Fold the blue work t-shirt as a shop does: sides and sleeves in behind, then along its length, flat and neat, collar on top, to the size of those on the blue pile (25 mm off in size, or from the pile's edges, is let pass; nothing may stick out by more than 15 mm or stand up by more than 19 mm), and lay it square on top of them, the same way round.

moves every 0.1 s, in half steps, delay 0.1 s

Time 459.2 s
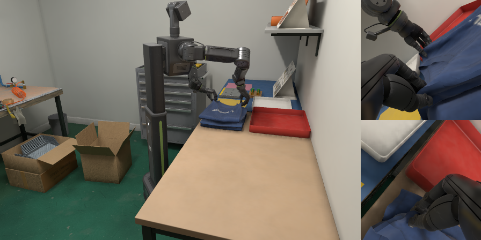C521 R607655708470595511589532466001t513529606i518542606m503543606r489539602l477540592e586561650 L557653726542590488414544525001t513469606i518455606m504456606r489461603l477460592e514592806

R507500504508496517500 L487506516492504473500
R507500504506496516500 L488506514492504476500
R507500504507496514500 L490506512493504478500e463518509
R505502503506496513500 L491504511493504481500e463518509
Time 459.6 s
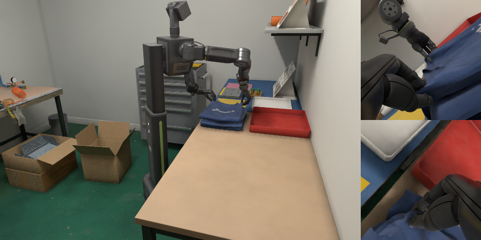C521 R608655709461591514586542470001t513529606i518542606m503543606r489539602l477540592e586562649 L556654728555582483422557525001t513469606i518455606m504456606r489461603l477460592e506596808

R503502502505498511500 L491504511494504484500e464516507
Le473512504
R499498502502500504500 L495502504
L497500501499500497500
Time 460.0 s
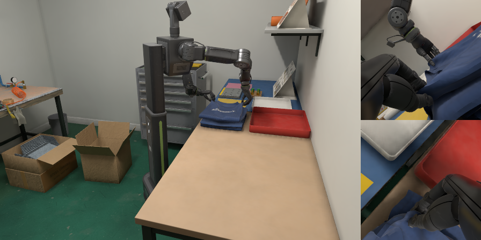C521 R608655709455588515584547472001t513529606i518542606m503543606r489539602l477540592e586563649 L555654730561577479427564524001t513469605i518455606m504456607r489461603l477460592e500599809

hold
R498500499
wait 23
R499498502499500502500 L498500503499500497500
R501500503 L498500506499500494500
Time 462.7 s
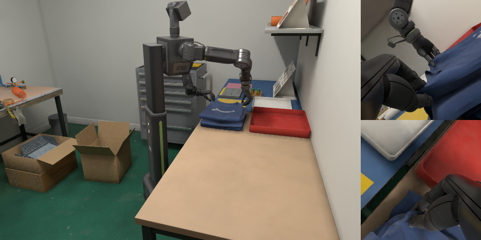C521 R608655709455588516583548472001t513529606i518542606m503543606r489539602l477540592e586564649 L555654730561576479427565524001t513469605i518455606m504456607r489461603l477460592e499599809

R504500505501500503500 L498502511498500492500
R504500508502500504500 L497502512498500492500
R506500509502500504500 L497504515497500491500
R506500509501500506500 L497502515497500491500
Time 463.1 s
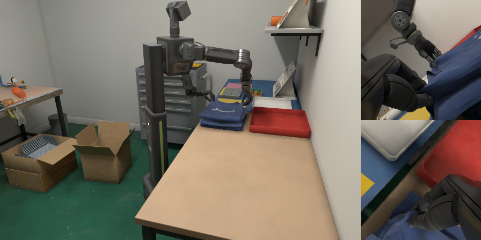C521 R609655710453587516583549472001t513529606i518542606m503543606r489539602l477540592e586564650 L555655731564574479430567523001t513469605i518455606m504456607r489461603l477460592e498600810

R504500508 L498502513497500491500
R503500507502500504500 L498502511498500492500
R502500504
hold
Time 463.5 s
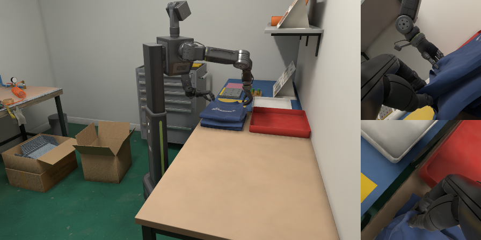C521 R610655712451586516581552473001t513529606i518542606m503543606r489539602l477540592e586565651 L555655733567570477433571522001t513469605i518455606m504456607r489461603l477460592e497600810

hold
hold
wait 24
R499498502499500502500 L498500503498500499500
R499500504501500503500 L499500504499500497500
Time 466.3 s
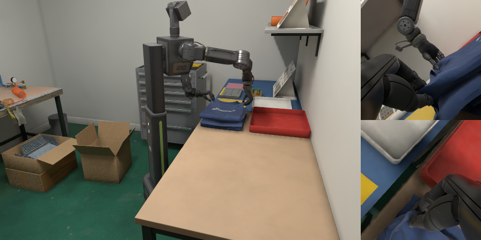C521 R610655712451585517581552473001t513529606i518542606m503543606r489539602l477540592e586566651 L555655734568570477434572522001t513469605i518455606m504456607r489461603l477460592e497600810

R502500508 L502502508498500496500
R503502509502500504500 L501502510
R503502509502500504500 L501502513499500494500
R503502509501500506500 L501502510499500494500
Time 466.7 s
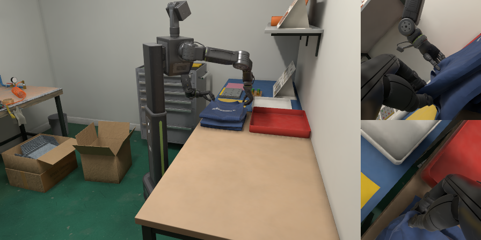C521 R611656713449584517580554473001t513529606i518542606m503543606r489539602l477540592e586566652 L556656735569568476435573521001t513469605i518455606m504456607r489461603l477460592e496600810

R502500508 L501502510
R502500508501500503500 L502502508498500496500
L501500506499500497500
hold
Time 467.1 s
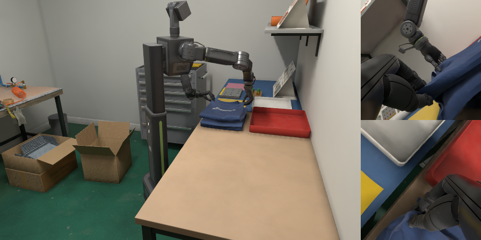C521 R612656715447583517579556473001t513529606i518542606m503542606r489539602l477540592e586568654 L556656737571566476437575521001t513469605i518455606m504456607r489461603l477460592e496600811

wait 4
L497500501
hold
hold
Re502494508 L498498499501500503500
R497498501499500497500t501521493i499491497m501495498r501500500l500501500 Lt501483494i499511496m500505497r500500499l500499500
R496498499497500493500t500512496i499499499m501501499r500505500l499506501 L501498498503500507500t500491497i499504498m500501498r500495500l499494501
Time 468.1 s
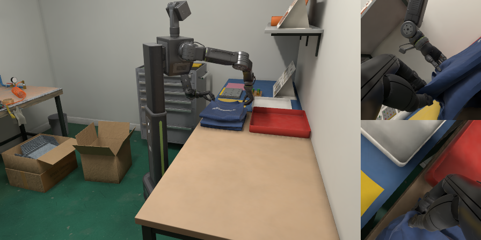C521 R612656715447583518578556474001t513529606i518542606m503542606r489539602l477540592e586568655 L556656737571566476437575521001t513469605i518455606m504456607r489461603l477460592e495600811

R494498501497500491500t500507498i499502500m500501499r500505500 L501498498502500508500t499496499i500501499m500499499r500493500l500494500
R496498499498500489500t500500498i499508500m500507499r500510500l500510500 L501498498503500509500t499503499i500495499m500494499r501492500l500491500e509488504
R496498499496500488500t500505498i500505500m500502500r501504500l501503499 L498498499504500512500t499499499i500499499m500498499r501496499l500497499
R497496501495500485500t500500498i500509498m500507500r501507500l501505499 L498496499506500513500t499505499i500494499m500493499r500493499l500493500
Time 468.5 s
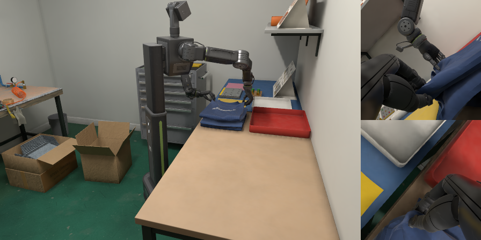C521 R611656715450585516581552473003t513529606i518544606m503546605r489545602l476547593e586566655 L556656737568569477434572522003t513469605i518453606m503453606r489454603l477454592e496599811

R497496501495500482500t500500499i500504499m500502500r500502500l500502500 L498496499506500516500t500502500i500498500m500498500r500497500l500496500
R496496499494500480500t500493499i500507500m500506500r500507500l500506500 L500496500508500520500t500507500i500494500m500494500r500493500l500493500
R496496499494500477500t500496500i500502501m500503500r500503500 L501496498508500524500t500503500i500498500m500498500r500497500
R496498499492500476500t500492501i500506501m500507500r500507500l500507500 L501496498508500524500t500506500i500494500m500494500r500494500l500493500
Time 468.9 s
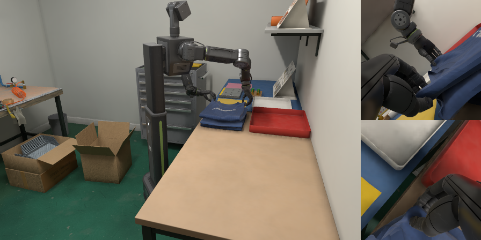C521 R611656715458590514585544471009t513529604i518552605m503551605r490551602l477551592e586564656 L556656737562576479428565524012t512473605i518448605m503448605r489449602l477447592e497596812

R496498499492500476500t500496501i500503500m500503500r500503500 L499498497508500524500t500502500i500498500m500498500r500498500l500497500
R501498498493500478500t500495501i500504500m500504500r500505500l500506500 L496496499507500522500t500504500i500496500m500496500r500495500l500495500
R504496498493500481500t500498500i500501500m500501500r500502500l500502500e500504507 L489498502507500519500t500502500i500498500m500498500r500498500l500498500
R511496495494500484500t500497500i500503500m500503500r500503500l500503500 L482498505505500515500t500503500i500497500m500497500r500497500l500497500e508482510
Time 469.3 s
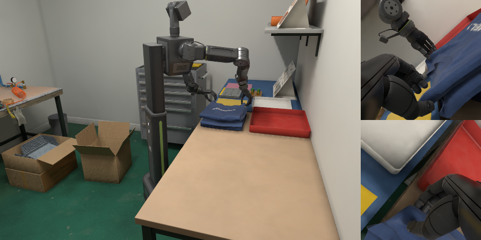C521 R612656715471595510590531470021t512522605i518557605m503556605r490557602l477559592e587563658 L556656737551584483420554527021t512477605i518444605m503444605r489444602l477442592e499593814

R516496494494500484500i500501500m500502500r500501500l500501500 L476498508506500513500
R520494492496500488500t500498500i500502500m500502500r500502500l500502500 L473498508504500512500t500502500i500498500m500498500r500498500l500498500
R517494492497500491500 L471498507503500509500t500502500
R515492491m500501500 L474496507502500508500
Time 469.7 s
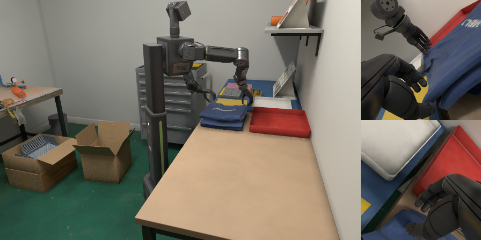C521 R614656714479598507592522469026t512520605i518559605m503559605r490559602l477561592e587563659 L553656738544589485416546528026t512480604i518441605m503441605r489441602l477439592e500591815

R514490493t500499500i500501500m500501500r500501500l500501500 L474494507503500507500m500499500r500499500
R512486493 L477490506503500507500
R511482495t500499500i500501500m500501500r500501500l500501500 L478486505i500499500l500499500
R507480497 L483484503503500507500e489490509
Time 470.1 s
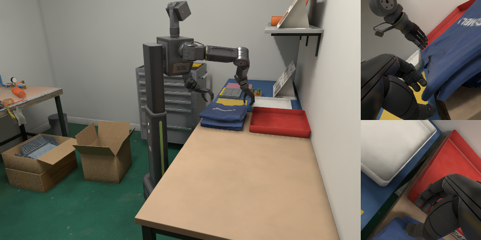C521 R617654713481598506593520469028t512519605i518560605m503560605r490561602l477562592e587562658 L549655739540591487414542529029t512481604i518440605m503440605r489439602l477438592e498589817

R504476498t500499500i500501500m500501500r500501500l500501500 L489480502503500507500t500501500m500499500r500499500l500499500
R499472497502500501500 L497474501503500509500
R495468497501500503500t500498500i500501500m500501500r500501500l500501500 L501468498502500511500t500502500i500499500m500499500r500499500l500499500
R492462495502500504500l500501500 L504462498504500512500r500499500
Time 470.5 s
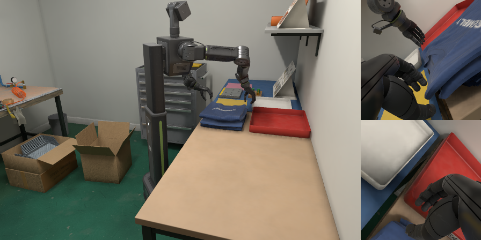C521 R618651713481598506593520469030t512518605i518561606m503561605r490562602l477563592e587560657 L547652740536592488412538529030t512482604i518439605m503439605r489438602l477437592e496587819

R490458493501500506500i500501500m500501500r500501500l500502500 L505458496505500515500t501502500i500498500m500499500r500499500l500498500
R488454492503500507500i500501500l500501500 L508452496506500516500r500499500
R487454491 L511452495506500516500e538454501
R490466493501500506500 L508464496
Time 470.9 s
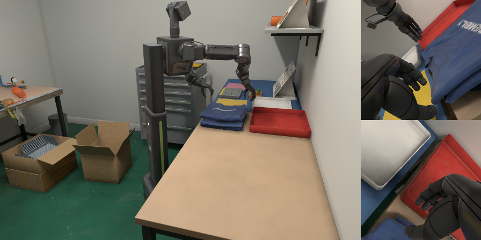C521 R617645712479597507592522469033t512517605i518562606m503562605r489563602l477565592e587556653 L547646740529595490410530530033t513484604i518438605m503438605r489437602l477435592e499582820

L502480497503500507500
R496492499
hold
hold
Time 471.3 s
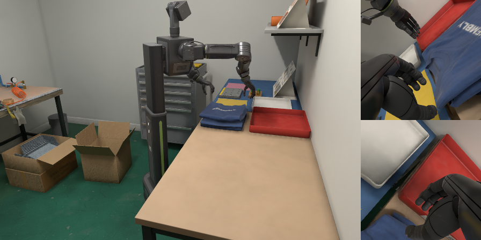C521 R616640711476597508592525469033t512517605i518562606m503562605r489563602l477565592e587554651 L548642739524597492408525530034t513484604i518437605m503438605r489437602l477435592e503578820

hold
B497499496
B490495484
B479489466
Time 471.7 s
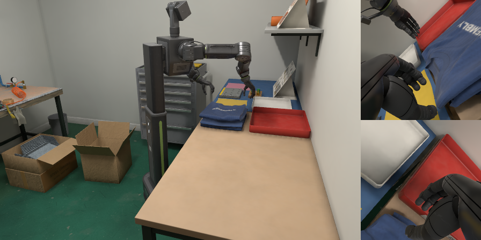C521 R616640711476597508592525469033t512517605i518562606m503562605r489563602l477565592e586554651 L548642739524597492408525531034t513484604i518437605m503438605r489437602l477435592e503578819

B468485449
R494496487 B460482438
B457480432
B457480432
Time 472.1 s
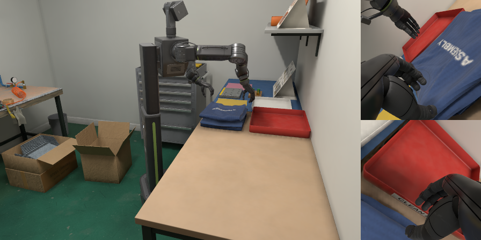C521 R607640683477597511587525457033t512517605i518562606m503562605r489563602l477565592e570553626 L544642720522597489413525543034t513484604i518437605m503438605r489437602l477435592e510578805

B461482437
B467485448
B477489463
B488494481
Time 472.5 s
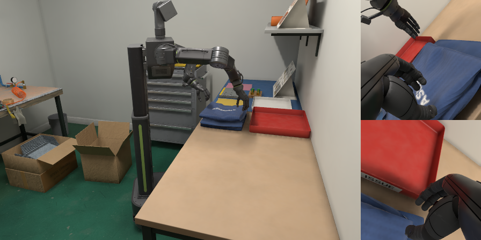C521 R588640645480597515578525442033t512517605i518562606m503562605r489563602l477565592e543554598 L533641693520597485422525558034t513484604i518437605m503438605r489437602l477435592e516578784

hold
hold
hold
hold
